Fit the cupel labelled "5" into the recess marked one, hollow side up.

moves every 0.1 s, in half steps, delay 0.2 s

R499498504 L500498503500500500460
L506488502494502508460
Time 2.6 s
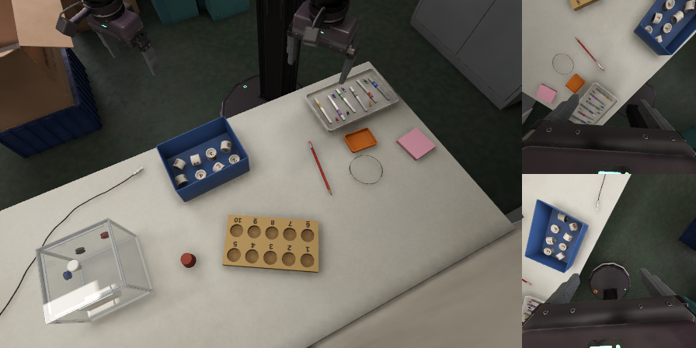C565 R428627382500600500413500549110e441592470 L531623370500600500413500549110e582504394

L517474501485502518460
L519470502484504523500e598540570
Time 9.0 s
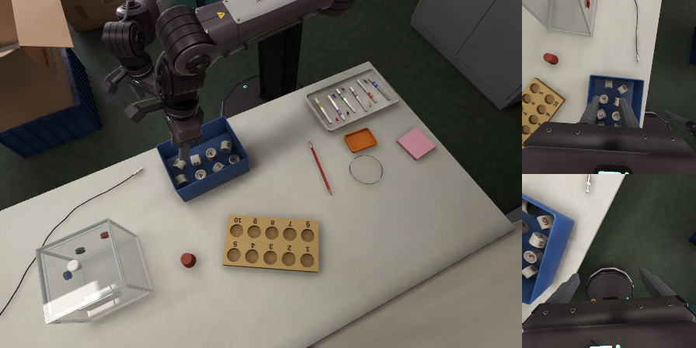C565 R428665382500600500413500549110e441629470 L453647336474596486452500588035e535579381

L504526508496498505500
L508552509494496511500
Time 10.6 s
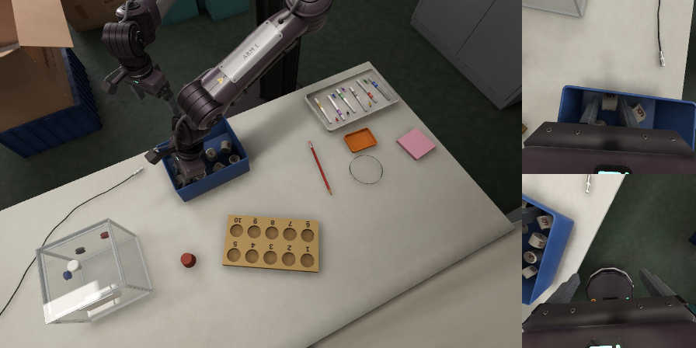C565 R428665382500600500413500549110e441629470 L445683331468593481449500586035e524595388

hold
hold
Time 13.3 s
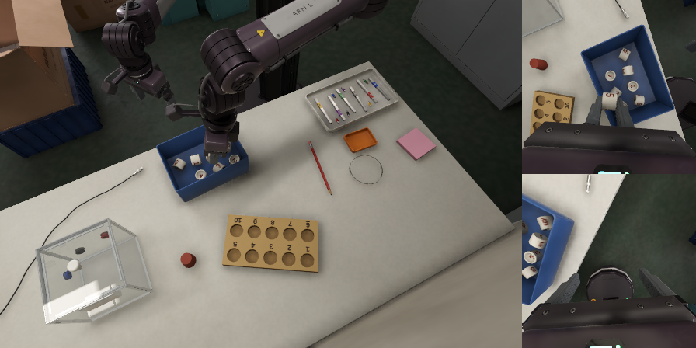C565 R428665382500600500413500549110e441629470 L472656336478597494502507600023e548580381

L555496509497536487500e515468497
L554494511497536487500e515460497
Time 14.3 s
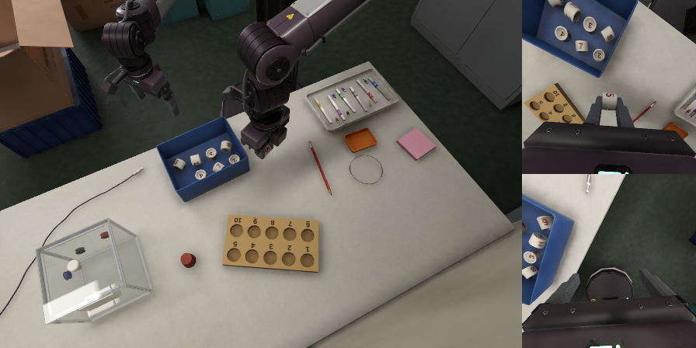C565 R428665382500600500413500549110e441629470 L503659340498600500565502576023e560564381

L505572504
L500560503500500500500
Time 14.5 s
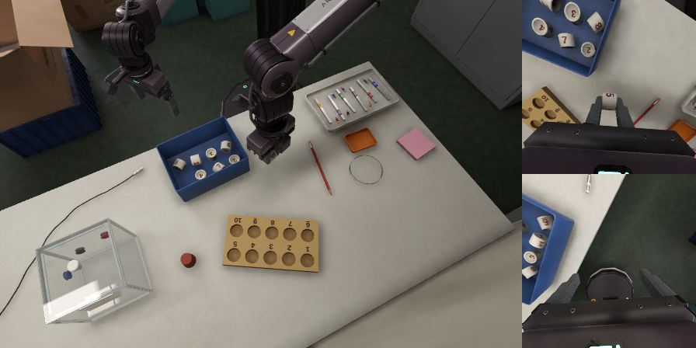C565 R428665382500600500413500549110e441629470 L506670340500600500570500572023e559568381

L500548503
L499534504
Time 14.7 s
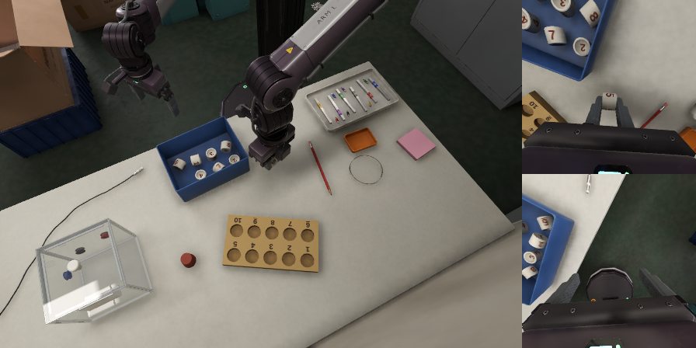C565 R428665382500600500413500549110e441629470 L506676340500600500570500572023e558570381

L500524503
L500512503
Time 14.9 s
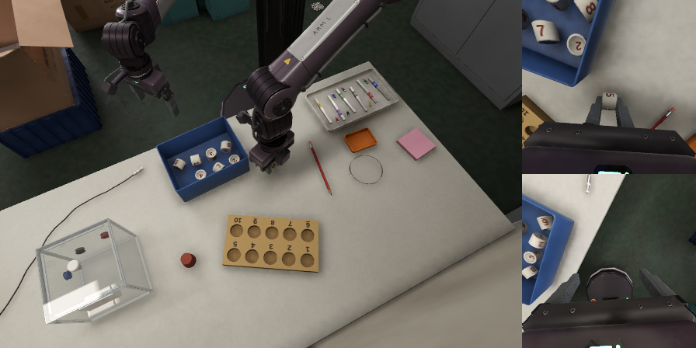C565 R428665382500600500413500549110e441629470 L506681340500600500570500572023e556573381

hold
hold
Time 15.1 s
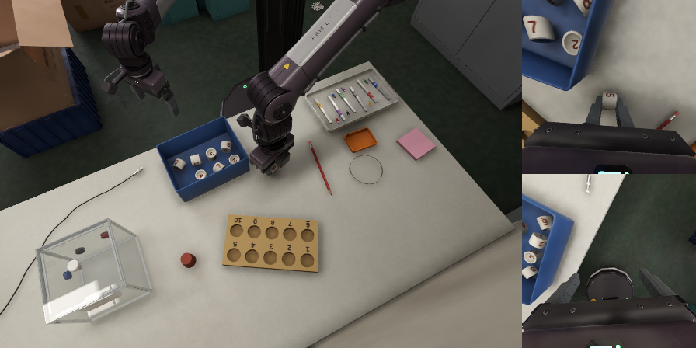C565 R428665382500600500413500549110e441629470 L506684340500600500570500572023e556575381

L500498503500500500535
hold
hold
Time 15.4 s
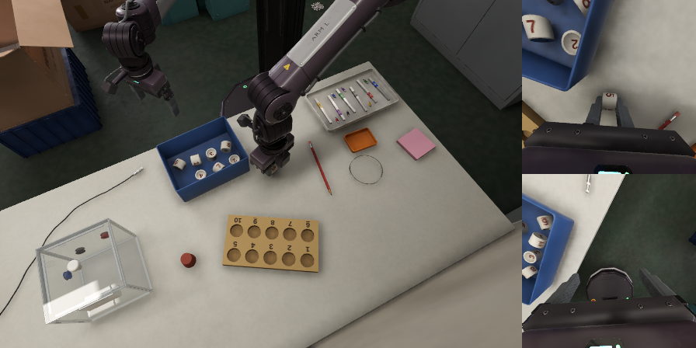C565 R428665382500600500413500549110e441629470 L506684340500600500570500572023e556575381

hold
hold
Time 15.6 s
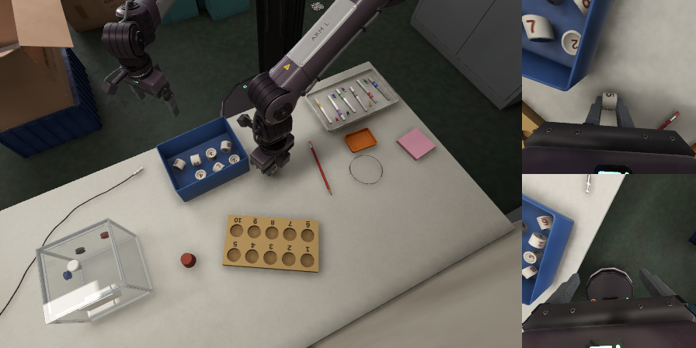C565 R428665382500600500413500549110e441629470 L506684340500600500570500572030e556575381

hold
L497498503498494499500
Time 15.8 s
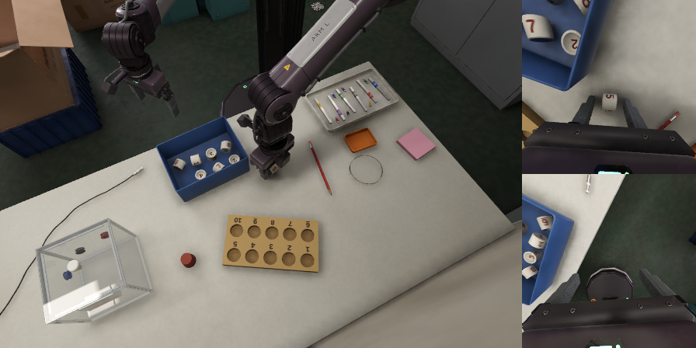C565 R428665382500600500413500549110e441629470 L506684340500600500570500572058e556575381

L497498503498458499500
L499498504500418500500
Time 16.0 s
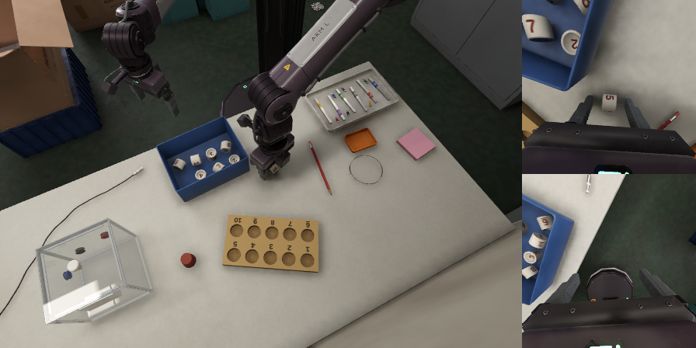C565 R428665382500600500413500549110e441629470 L506684340500600500570500572058e556575381

L502498504500402500500
L500498503500400500500
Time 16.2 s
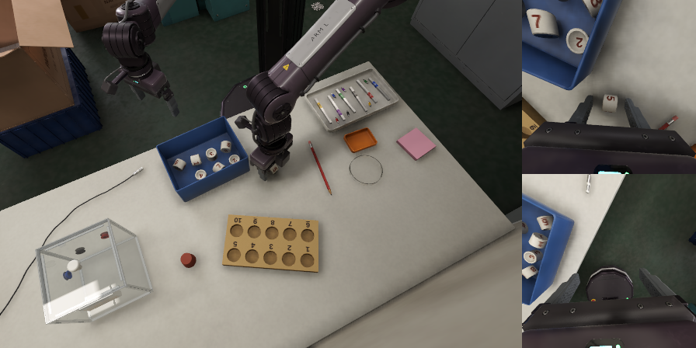C565 R428665382500600500413500549110e441629470 L506684340500600500559500581058e556576381

L500498503500398500500
L500498503500398500500
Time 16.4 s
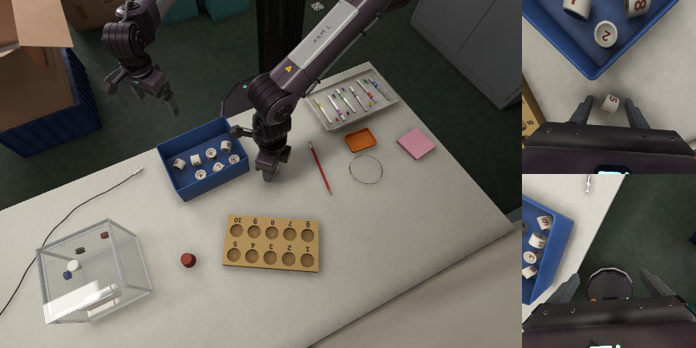C565 R428665382500600500413500549110e441629470 L506684341500600500525500597058e557579381

L500498503500398500500
L500498503499406502494
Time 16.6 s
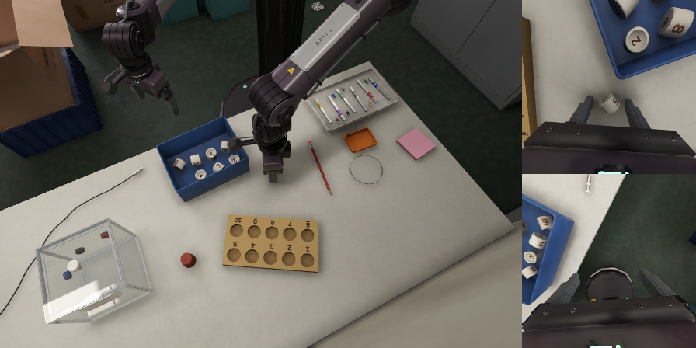C565 R428665382500600500413500549110e441629470 L506684340500600500476500597058e558582382

L501494506491442511500e532506508
L502488507482482519500
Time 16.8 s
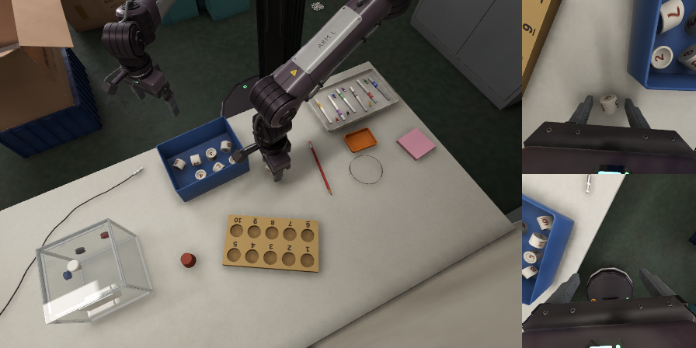C565 R428665382500600500413500549110e441629470 L506684340500600500441500581058e559584383

L504488508478498523500
L504492508477500525500
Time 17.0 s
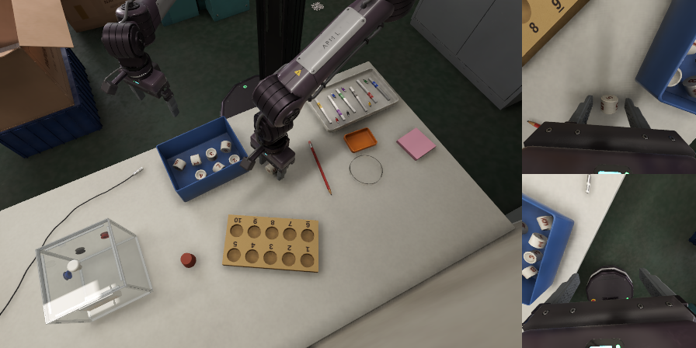C565 R427665382500600500413500549110e441629470 L506683341495600495429500570058e567584385

L501496508477500522500
L499496507477500522500
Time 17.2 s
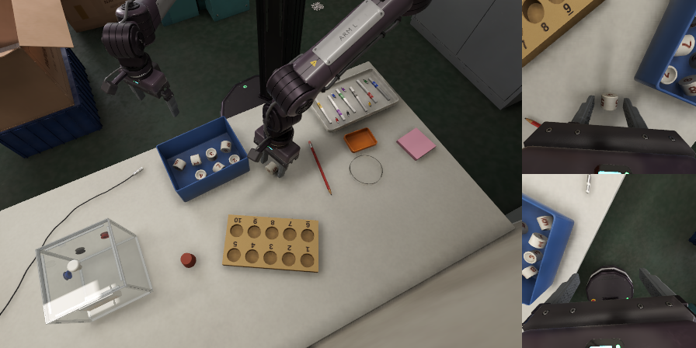C565 R428665382500600500413500549110e441629470 L507682341486598486428500570052e576583389

L501500508478502523500
L504502508478502523500
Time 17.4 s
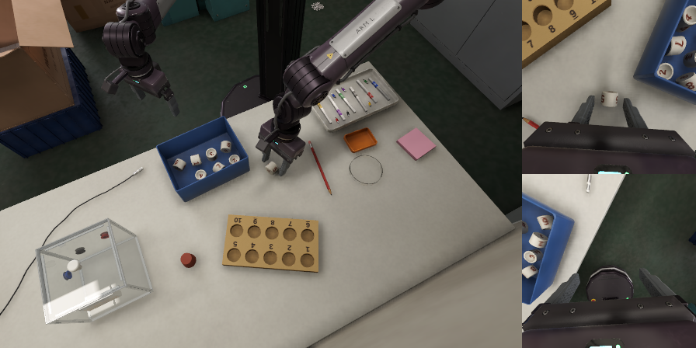C565 R428665382500600500413500549110e441629470 L507682342480596479428500570052e579583390

L504504508477500522500
L502506507479500519500
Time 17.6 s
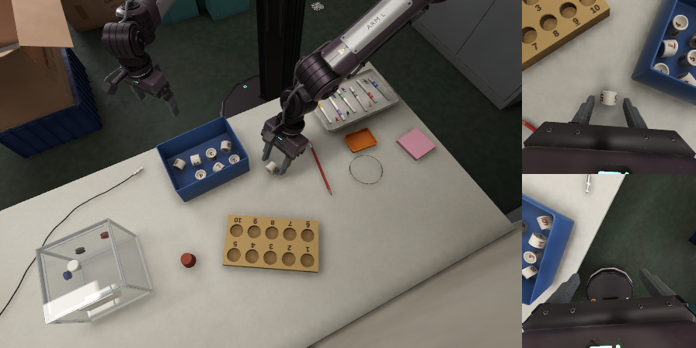C565 R427665382500600500413500549110e441629470 L507682342470590470429500570052e588582396

L502504507487500513500
hold
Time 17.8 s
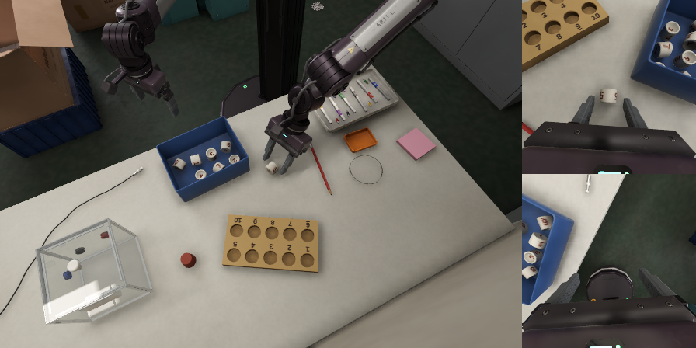C565 R428665382500600500413500549110e441629470 L508683343463585462429500570052e591583399

L499500502
hold
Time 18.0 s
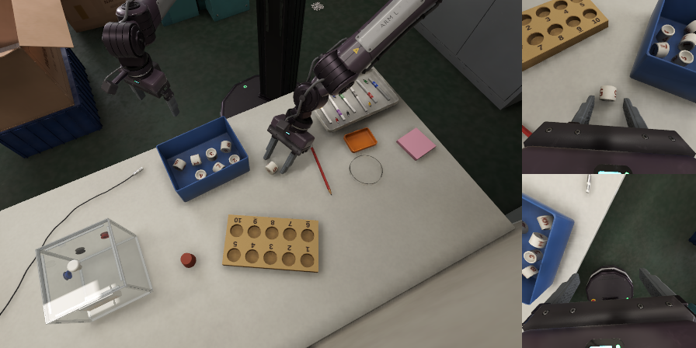C565 R428665382500600500413500549110e441629470 L508683343460582459429500570052e592583399

L500498503500500500486
L502498501
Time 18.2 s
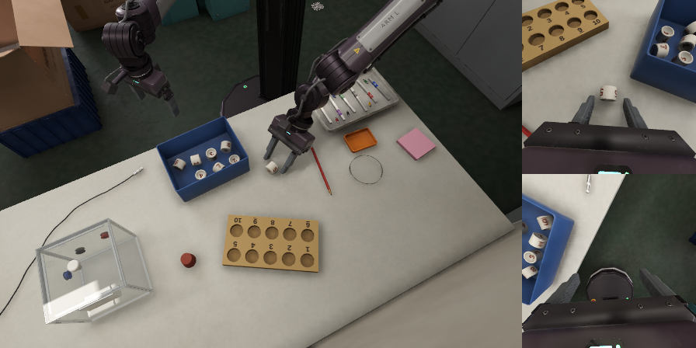C565 R428665382500600500413500549110e441629470 L508684343460582459428500570052e592583399

L504498498
hold
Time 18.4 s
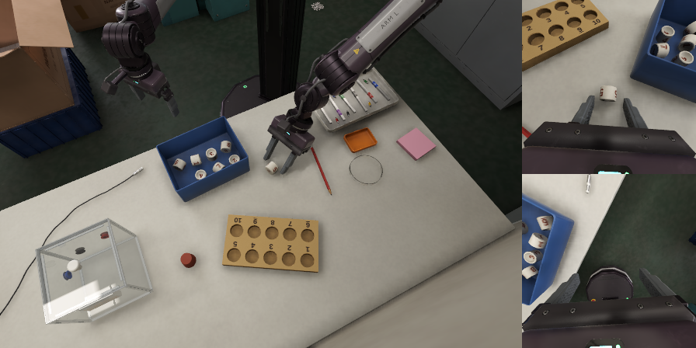C565 R428665382500600500413500549110e441629470 L508684343460582459428500570052e592583399

hold
hold
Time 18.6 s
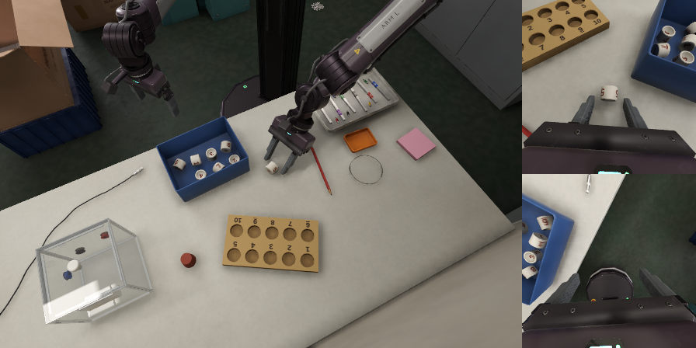C565 R428665382500600500413500549110e441629470 L508684343460582459428500570052e592583399

L499498502500500500482
hold
